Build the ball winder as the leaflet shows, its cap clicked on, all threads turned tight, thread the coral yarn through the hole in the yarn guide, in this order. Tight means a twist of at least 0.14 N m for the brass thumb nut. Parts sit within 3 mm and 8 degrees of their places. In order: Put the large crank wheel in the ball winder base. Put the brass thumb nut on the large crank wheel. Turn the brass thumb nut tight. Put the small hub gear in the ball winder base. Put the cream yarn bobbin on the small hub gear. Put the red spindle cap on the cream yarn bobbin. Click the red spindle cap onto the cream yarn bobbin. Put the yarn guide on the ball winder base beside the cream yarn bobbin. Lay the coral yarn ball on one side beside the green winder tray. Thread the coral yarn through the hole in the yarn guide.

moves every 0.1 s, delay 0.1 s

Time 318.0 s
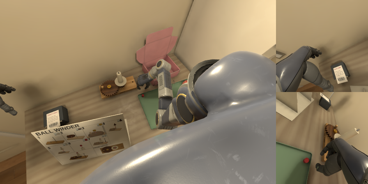C562 R508680347500600500401500488017t515524624i515569625m506543574r490540566l479539559e533632280 L374604292500600500555500416096t515512623i521394624m504394625r487393622l472396602e391605213 E467562

R503512489500494500500
R502504496
hold
R501499500
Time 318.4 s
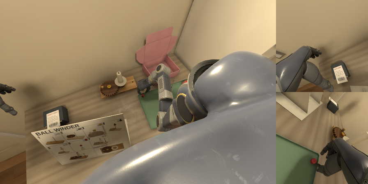C562 R509684344500600500402500480018t515523624i515570625m506544574r490540566l479539560e534633277 L374604292500600500555500416096t515512623i521394624m504394625r487393622l472396602e391605213 E467562

hold
R501507500
R501520500499500499500
R501526500
R500523500
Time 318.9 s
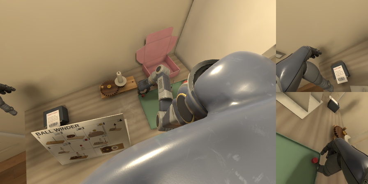C562 R510689344500600499402500480018t515523624i515570625m506544574r490540566l479539560e534633278 L374604292500600500555500416096t515512623i521394624m504394625r487393622l472396602e391605213 E467562

R500515499
R501506499
hold
hold
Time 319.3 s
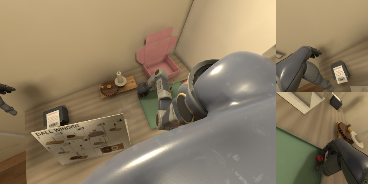C562 R510696344501600499402500480019t515523624i515570625m506544574r490540566l479539560e534633279 L374604292500600500555500416096t515512623i521394624m504394625r487393622l472396602e391605213 E467562

hold
Rt500504500i500495500
hold
Rt500504500i500495500
Rt500503500i500495500
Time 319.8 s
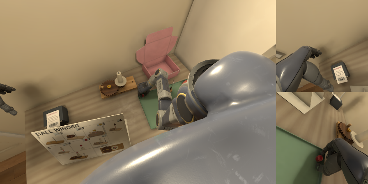C562 R510696344501600499402500480014t515526624i515567625m506544574r490540566l479539560e534633279 L374604292500600500555500416096t515512623i521394624m504394625r487393622l472396602e391605213 E467562

Rt500503500i500495500
Rt500503500i501495500
Rt500503500i501495500
Rt500499500i500499500
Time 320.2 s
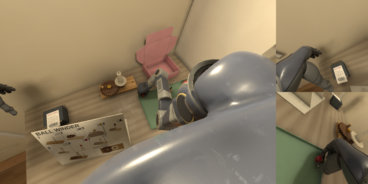C562 R510696344501600499402500480009t515529624i515562626m506544574r490540566l479539560e534633279 L374604292500600500555500416096t515512623i521394624m504394625r487393622l472396602e391605213 E467562

Rt500504499i500495498m500500499r500500499l500500499
Rt500509498i501491497m500500497r500500497l500500497
Rt501510497l501500497
Rt501511497i501491497m500500497r500500497
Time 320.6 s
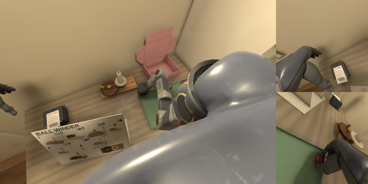C562 R510696344501600499402500480007t515529624i516560625m506544573r490540565l478539559e534633279 L374604292500600500555500416096t515512623i521394624m504394625r487393622l472396602e391605213 E467562

Rm500500497r500500497l501501498
Rt501506499i501494498m500500497l501500498
Rt501504499i501496499m500500497r500500497l500500498
R500493499m500500497r500501498l500500498
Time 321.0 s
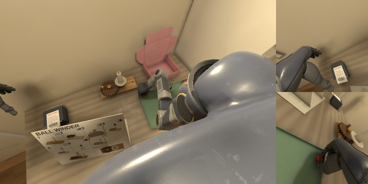C562 R510696344501600499402500480006t515530624i516560625m506544569r490540561l479540556e534633279 L374604292500600500555500416096t515512623i521394624m504394625r487393622l472396602e391605213 E467562

R498481498501500501500
R492470495t500505499l500501499
R483461492500502500500
R476456490500504500500i500495499
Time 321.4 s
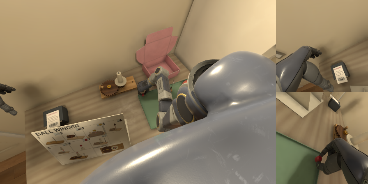C562 R508688343500600500402500480007t516530624i516560625m507544566r490541559l479540554e534633277 L374604292500600500555500416096t515512623i521394624m504394625r487393622l472396602e391605213 E467562

R473454488499505500500t501507498i501494498r500501499
R472454489499505500500t501508498i501492498m500500499l500500499
R470454492500504500500t501509498i501491497m500501498r500501498l500501499
R469457502500504500500t501510498i501490497l500501498
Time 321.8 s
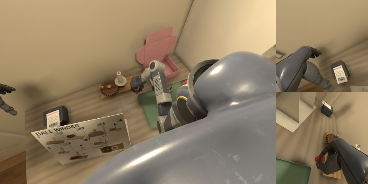C562 R496668339500600500401500487007t515530624i516560625m507544566r490542559l479541553e535633274 L374604292500600500555500416096t515512623i521394624m504394625r487393622l472396602e391605213 E467562

R467464516499503500500t501508498i501492497m500501498r499501498
R466472529499502500500t501507498i501493498m500500498
R468479539t501504499i501496499m500499500
R471484541t501505499i501495499m500499501r500500501l501499501
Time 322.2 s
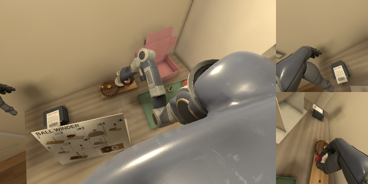C562 R481652345501600500400501492007t516530624i516560625m507545564r490543557l478542551e529631286 L374604292500600500555500416096t515512623i521394624m504394625r487393622l472396602e391605213 E467562

R474487539t501506498i501494498
R478489532t500507498i501492497
R485491522501501501500t500509498i501491497m500501499r500500499
R492495512t500510497i501491497l500501499
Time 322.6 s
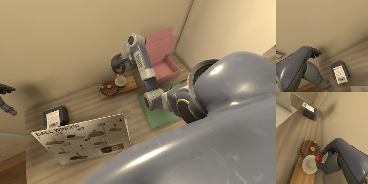C562 R469646362501600499400501492007t516530624i516560625m507544565r490543558l479541552e520623303 L374604291500600500555500416096t515512623i521394624m504394625r487393622l472396602e391605212 E467562

R498498504t501509498i501492498
Rt501505499i501496499
Rt501504499m500499501r500500501l500500501
Rm500499502r500500502l500499502
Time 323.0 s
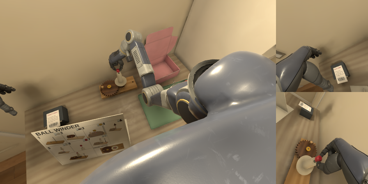C562 R466644365500600499400500492007t516531624i516560625m507545564r490542557l478542551e518621306 L374604291500600500555500416096t515512623i521394624m504394625r487393622l472396602e391605212 E467562

R501501500
R501503500i500495499m500500502
R502504501
R502505501
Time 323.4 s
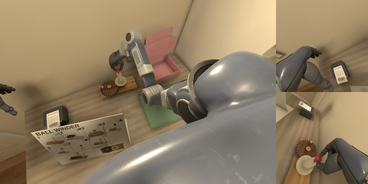C562 R466645366500600500400500492007t516530624i516560625m507544565r490542558l478541553e519621306 L374604291500600500555500416096t515512623i521394624m504394625r487393622l472396602e391605212 E467562

R502505500
R502505499
R501505499
R501505499
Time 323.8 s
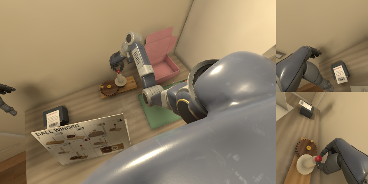C562 R467648366500600500400500492007t516530624i515560626m507544566r490542559l478541553e519622305 L374604291500600500555500416096t515512623i521394624m504394625r487393622l472396602e391605212 E467562

R501505499
Rr500499501
Rl501500501
hold
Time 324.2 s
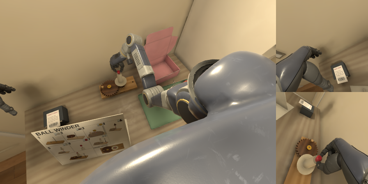C562 R467649366500600500400500493007t516531624i515560626m507544566r490542559l478541553e519622305 L374604291500600500555500416096t515512623i521394624m504394625r487393622l472396602e391605212 E467562

hold
Rt500502500i500497499
Rt500501500i500499500
Rt500499500i500501500
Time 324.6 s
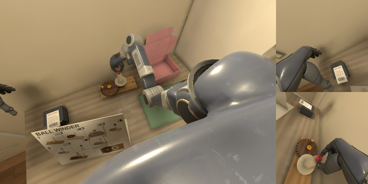C562 R467649366500600500400500493007t515531624i515561626m507544566r490541560l479541554e519622305 L374604291500600500555500416096t515512623i521394624m504394625r487393622l472396602e391605212 E467562

Rt501497500i500502500
Rt501496500i500503500
Rt500494500i499508499m500500501r500500501
Rt500496500i500507499m500500502r500499503l500499502
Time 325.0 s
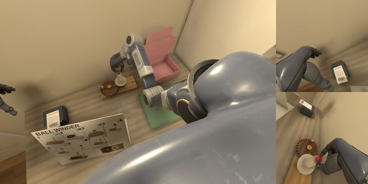C562 R467650366500600500400500492011t516528624i515563626m507544566r490541560l479541554e519622305 L374604291500600500555500416096t515512623i521394624m504394625r487393622l472396602e391605212 E467562

Ri500504499r500498503l500500503
Ri500501500m500500502r500498503
Rm499500505r500500502l500500502
R501498500m500500502r500500502
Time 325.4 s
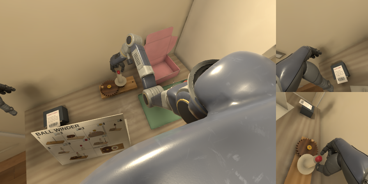C562 R467649366500600500400500493018t516524624i515570625m507544568r490540563l478540557e519622305 L374604291500600500555500416096t515512623i521394624m504394625r487393622l472396602e391605212 E467562

R501494500t499500500m500500502
R501487499m500500502r500500502l500500501
R501479499m500499503
R501476499m500500502
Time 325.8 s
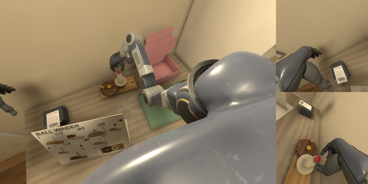C562 R467647366500600500400500493018t515524624i515570625m507544572r490540565l478540558e519622305 L374604291500600500555500416096t515512623i521394624m504394625r487393622l472396602e391605212 E467562

R501479499m500500501l501499501
R501485499
R501492500
hold
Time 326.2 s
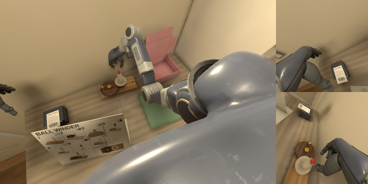C562 R467638366500600500400500493018t515524624i515570625m507543574r490540566l479539559e518620308 L374604291500600500555500416096t515512623i521394624m504394625r487393622l472396602e391605212 E467562

R501500499
hold
Ri500501500m500500501
Rt500494502i501508502m499501508
Rt500482502i502518502m498507527
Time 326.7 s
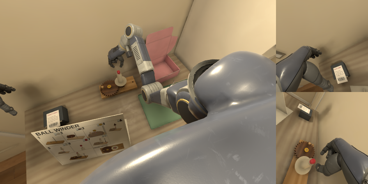C562 R467637366500600500400500492018t515524624i515570625m507543574r490540566l479539559e517620308 L374604291500600500555500416096t515512623i521394624m504394625r487393622l472396602e391605212 E467562

Rt500471500i504526500m497531545
Rt501471497i506524498m499553541
Rt501480497i506518497m501550523
Ri505510498m503535506
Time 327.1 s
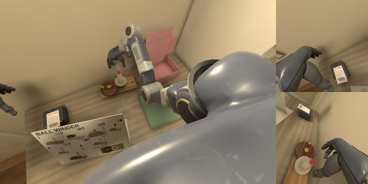C562 R467637366500600500400500492071t515498625i519596626m503570620r490540566l479539559e517620308 L374604291500600500555500416096t515512623i521394624m504394625r487393622l472396602e391605212 E467562

Rm502516500
hold
R501503500t500506501i500491501m501491499
R502511499t500512501i500488501m500488500
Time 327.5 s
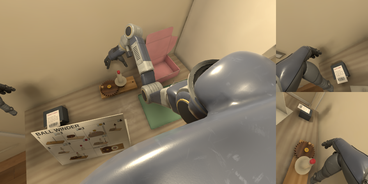C562 R467637366500600500400500492096t515488623i524606624m506606625r490540566l479539559e517620308 L374604291500600500555500416096t515512623i521394624m504394625r487393622l472396602e391605212 E467562

R502514499t499514501i500488500m500488500
R502508499t499513500i500489500m500487500
R501502499t500512500i500488500m500488500
Rt500513500i500487500m500488500
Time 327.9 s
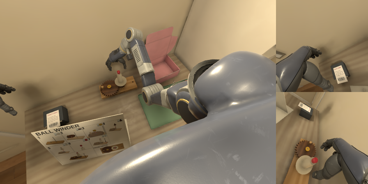C562 R467642366500600500400500492074t515502624i524591625m506591625r490540566l479539559e518621307 L374604291500600500555500416096t515512623i521394624m504394625r487393622l472396602e391605212 E467562

Rt500513500i500488500m500488500
Rt500511500i500488500m500488500
Rt500510500i500489500m500489500
Rt500508500i500495500m500495500
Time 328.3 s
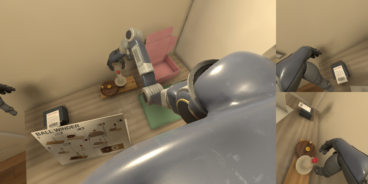C562 R467642366500600500400500492043t515517624i524575625m506575625r490540566l479539559e518621307 L374604291500600500555500416096t515512623i521394624m504394625r487393622l472396602e391605212 E467562

Rt500503500i500496500m500496500
Rt500503500
R501502499t500502499i500497499
R502509499t500501500i500499500
